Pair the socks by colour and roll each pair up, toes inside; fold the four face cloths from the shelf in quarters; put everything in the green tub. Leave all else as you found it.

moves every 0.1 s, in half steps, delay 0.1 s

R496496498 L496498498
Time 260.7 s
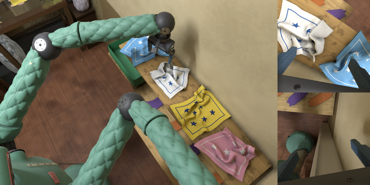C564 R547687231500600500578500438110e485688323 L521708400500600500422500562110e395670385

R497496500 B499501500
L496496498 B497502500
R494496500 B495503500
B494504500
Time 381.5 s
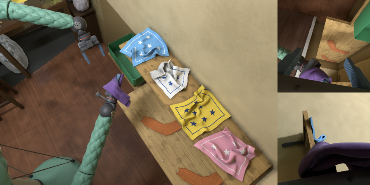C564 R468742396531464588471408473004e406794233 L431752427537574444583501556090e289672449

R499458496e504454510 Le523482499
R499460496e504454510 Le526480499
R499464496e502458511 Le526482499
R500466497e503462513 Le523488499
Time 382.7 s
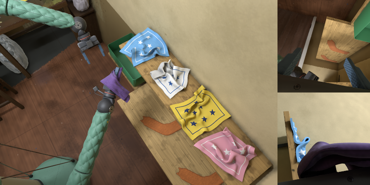C564 R468727396531464588471408473004e405777233 L431752427537574444583500556090e293662448

R499500496501498502500
R498508491501498504500 L499498496
R497518487501496510500 L498500494
R494528484502496517500 L498502494
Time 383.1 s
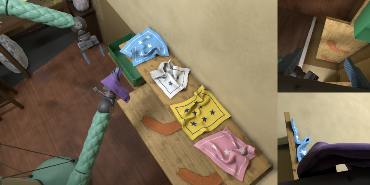C564 R467728395531465588474408472004e405777231 L431752427537574444583500556090e293662448

R491538481502494524500 L498504494
R490546479504492529500 L498506494
R489550475505492533500 L496508493
R488556474506490537500 L496510493
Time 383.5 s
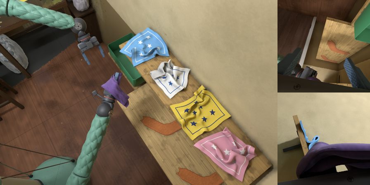C564 R466736392532468589489405470004e402779228 L430754426537574444583500556090e293663448

R485560471507490542500 L495512491
R484562469508490546500 L495514491
R482560470509490547500 L495516488
R482560470511490549500 L495516488
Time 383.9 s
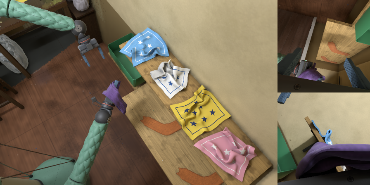C564 R463749387535473590520408465004e396781221 L430757425537574444583500556090e293665448

R482556470511490549500 L495518491e520512499
R482554470512490551500 L495520491
R485546473513492549500 L495518488
R485540476513492549500 L494520487
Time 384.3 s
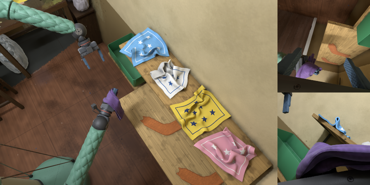C564 R459763381537480591557428461004e389784214 L429762423537574444583500556090e293667448

R486532481515492551500 L494522490
R487524485516492549500 L494522490
R491520489516492549500 L495522488
R495516491518494551500 L494522487
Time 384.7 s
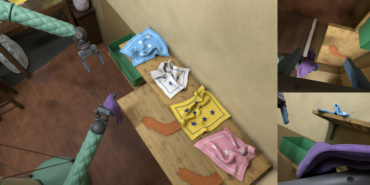C564 R457769378538483591578453458004e386784211 L428767422537574444583500556090e294669448

R496518490520494557500 L494522487e519516497
R495520491522492563500 L494522487e519516497
R496524493526492567500 L495524488e519516497
R496528493527492571500 L492526488
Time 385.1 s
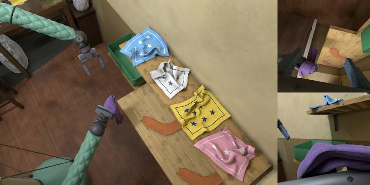C564 R456774376540486591591496459004e383784210 L427772420537574444583500556090e294671447

R498530491528492576500 L492524488
R499530493530494580500 L494522487
R499532493531494584500 L495522488
R498534491532494586500 L495522488
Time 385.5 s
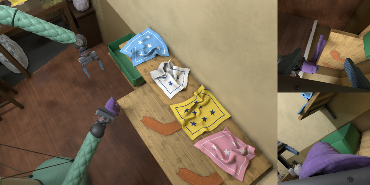C564 R456781375542490590580552469004e381785209 L425778418537574444583500556090e295673447

R499538490532496586500 L492522488
R498538491532498586500 L495520488
R496536493532498586500 L494520490
R498536491532500583500 L494520490e516512497
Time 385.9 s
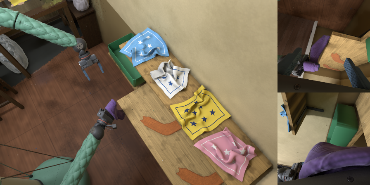C564 R455789374544496590532594489004e377786210 L424784416537574444583500556090e296676446

R498538491532500583500 L495518491
R498538491531502582500 L496516490
R496532493530502577500e415502563 L495516491
R493534492529504573500e425498560 L495514491
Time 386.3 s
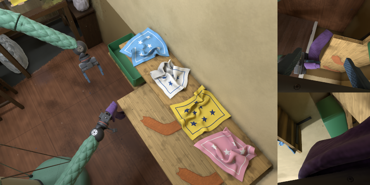C564 R455797373544502590473596512004e365787215 L423788414537574444583501556090e297678446

R501530492525504566500e442496555 L496512493
R498530491525504563500e443494557 L499512490
R499524493521504555500e467494542 L498510491
R498520494518504548500e494496518 L498508491
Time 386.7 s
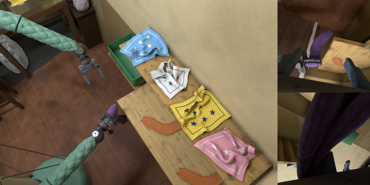C564 R454805372544507590428562531004e348786227 L423792413537574444583500556090e297680446

R498516494516504539500e506498510 L498506494
R498514494512504532500e507500508 L498504494
R499508496510502523500e505500512
R500502497506502513500e503500513 L497498497
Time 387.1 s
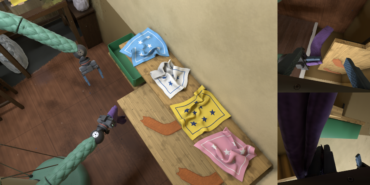C564 R454809371544510589416539538004e348786226 L422794412537574444583500556090e298681445

R499500498504502507500
hold
hold
hold
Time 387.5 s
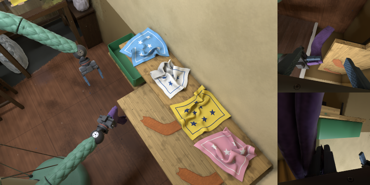C564 R454810371545510589414532539004e347786227 L422794412537574444583500556090e298681445

hold
hold
L500496497
hold
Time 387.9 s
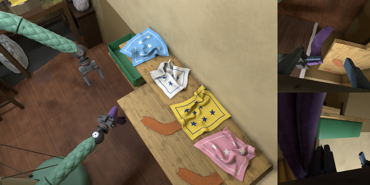C564 R454810371545510589414532539004e347786227 L422794412537574444583500556090e298681445

hold
hold
hold
hold
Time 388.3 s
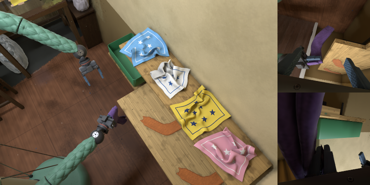C564 R454810371545510589414532539004e347786227 L422794412537574444583500556090e298681445

hold
hold
hold
hold
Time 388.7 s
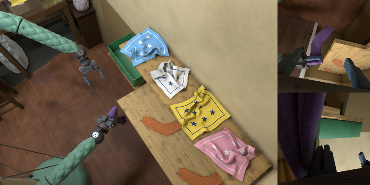C564 R454810371545510589414532539004e347786227 L422794412537574444583500556090e298681445

hold
Re529502491
Re543504479
Re547504478 L500496497
R497498497500498500500e536502487
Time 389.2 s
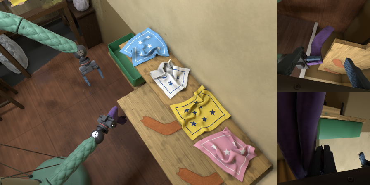C564 R454810371545510589414532539004e351786224 L422794412537574444583500556090e298681445

R499504496496498498500e515500503
R499512496492500497500
R499524496485500492500
R498534494480500489500
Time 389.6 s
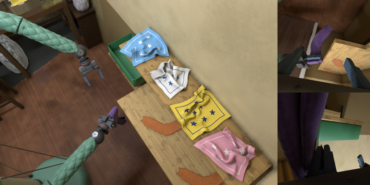C564 R454812371544513589415536537004e353787222 L422794412537574444583500556090e298681445

R498540491475500487500e475494538
R498544491471498485500e488496529
R501542489472496482500e501498520
R501536492472494479500e507500515
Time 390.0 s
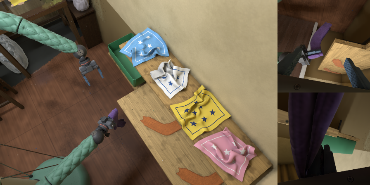C564 R454822369545526585420553527004e347786227 L422794413537574444583500556090e298681445

R500524494475492477500e510500512
R499514496478490474500e515500508
R497504497480488470500e523500499
R497500497480486464500
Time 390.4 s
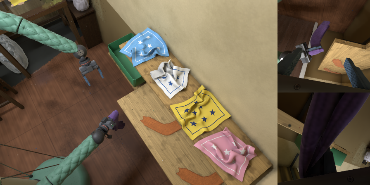C564 R454826369545532584428568513004e348786227 L422794412537574444583500556090e298681445

R500498497479484457500
R500498497474482451500e535504488
R500496497471478445500
R499494498469476442500
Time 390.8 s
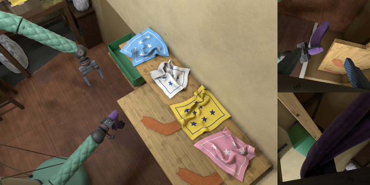C564 R453826369545532583454588492004e354787222 L422794412537574444583500556090e298681445

R500496497469476440500
R499498498466476437500
R500498497467476434500
R499496498466476437500
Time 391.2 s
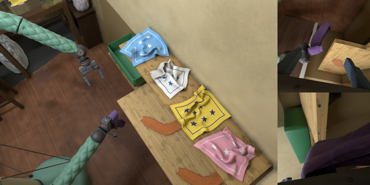C564 R453826369545531584500594465004e362787217 L422794412537574444583500556090e298681445

R499496498466476437500
R500496497466476437500
R499498498470476441500
R500498497471478445500
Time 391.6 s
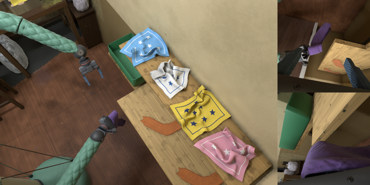C564 R454826369545531584548571448004e370787213 L422794412537574444583500556090e298681445

R500496497474480451500
R497496497476482454500
R499496498480486462500
R499498498484488469500
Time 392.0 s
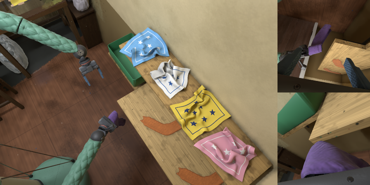C564 R453826369544531584576536447004e377786209 L422794412537574444583500556090e298681445

R500496497489492478500
R500498497494496487500
hold
hold
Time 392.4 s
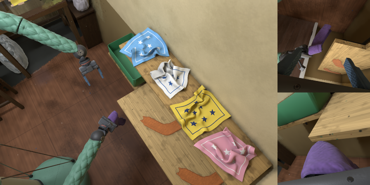C564 R454826369544531584582524448004e379786208 L422794412537574444583500556090e297681445

hold
hold
hold
R499496498
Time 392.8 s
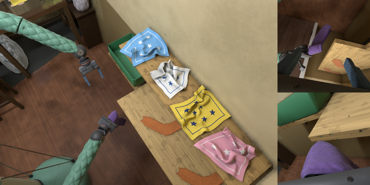C564 R454826369544531584582525448004e379786208 L422794412537574444583500556090e297681445

hold
hold
hold
hold
hold
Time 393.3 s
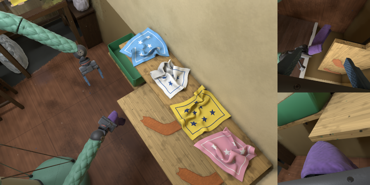C564 R453826369544531584582525448004e379786208 L422794412537574444583500556090e298681445

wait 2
R500490500500500497500
R501482502500500494500 L500494497
R503468503503498492500 L502492499
R504456505505496488500 L502488499
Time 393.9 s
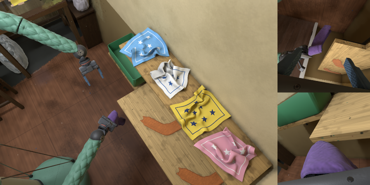C564 R454825369545530584582523448004e378786209 L422794412537574444583500556090e298681445

R504444507505494485500 L502486499
R505434509508494482500 L503484500
R505426509509494479500 L501484502
R502420509509492477500 L501482502
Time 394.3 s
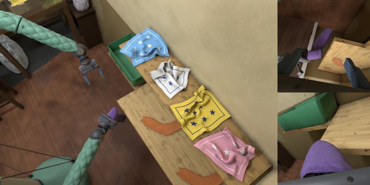C564 R455814371544522587586517452004e380785208 L423792413537574444583500556090e297680446

R501414510508492472500 L504480502
R499412508508492472500 L504478502
R500412506508494469500 L504476502
R500414503507494468500 L504476502
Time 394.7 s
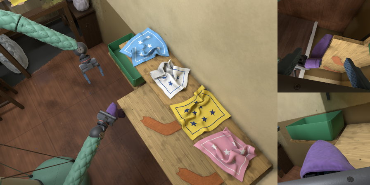C564 R455797374543509590590503457004e383785207 L424789414537574444583500556090e297679446

R497420503505494469500 L505474503e514492501
R497424503504494468500 L505474503
R497434500502496469500 L505472503
R497442500501498470500 L505472503
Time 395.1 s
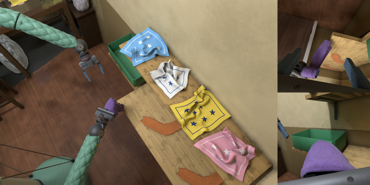C564 R455779375539495592590481461004e386784206 L425784415537574444583501556090e297675447

R498456501498500470500 L507470505
R501468502495502470500 L505472503
R503476500493502467500 L505472503
R506482500489504462500 L505470503
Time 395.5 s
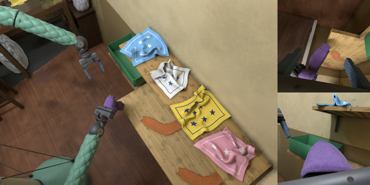C564 R455771376538489592583461461004e387784207 L427778417537574444583500556090e296673447

R508486503484506453500 L505470503
R510486505480508446500 L505470503e514490501
R508486506478508437500 L505470503
R507486505475508434500 L505472503
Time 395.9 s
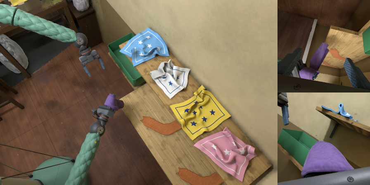C564 R457768377538488592562430465004e389783209 L428773418537574444583500556090e296670447

R507486508473510429500 L505472503
R507486508473512426500 L505472503
R508486509472512421500 L505474503
R508486509470512420500 L505476503
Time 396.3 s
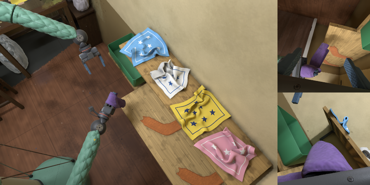C564 R458766379537487592521405477004e391783210 L429768419537574444583500556090e295669448

R507486508470514420500 L504476502
R508486506470514423500 L504476502
R505488506473512429500e527492516 L504478502
R508486506474512430500e553482507 L506480500
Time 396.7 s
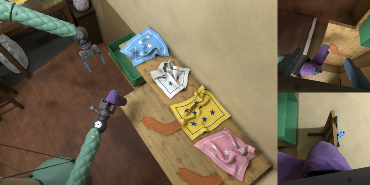C564 R460764381538485591458410503004e396782212 L430763421537574444583500556090e295667448

R504488507476510436500e582472498 L504482499
R504488505479510445500e584470496 L503484500
R503490503481508450500 L502486499
R500490503484506461500 L500488500
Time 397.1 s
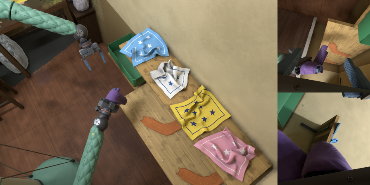C564 R461762383538483591424439520004e409777210 L431760421537574444583500556090e295666448

R498492501489504472500 L499490498
R498492501493504482500
hold
R500496497500500497500
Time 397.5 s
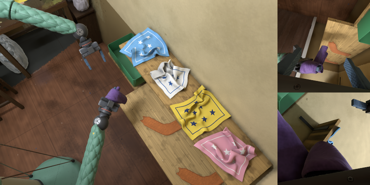C564 R461762384538483591415455527004e411776211 L431759421537574444583500556090e295666448

Re506496510
R499496496500500500500
hold
hold
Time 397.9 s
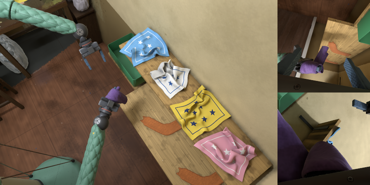C564 R461762384537483591414456527004e411776210 L432759421537574444583500556090e295666448

hold
hold
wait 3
R500498497499500496500
R500498497495500491500
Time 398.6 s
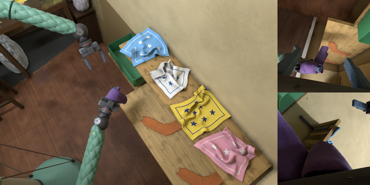C564 R461762384538483591415456527004e411776211 L431759421537574444583500556090e295666448

R500498497494502484500e518494508
R502498499492504478500
R503500497488506471500
R504500499487506464500
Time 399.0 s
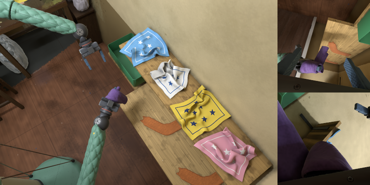C564 R462762384537483591411466530004e413775210 L431759421537574444583500556090e295666448

R506502498485508458500e525488510
R506502498481508453500
R506504498478510447500
R506506498477510443500
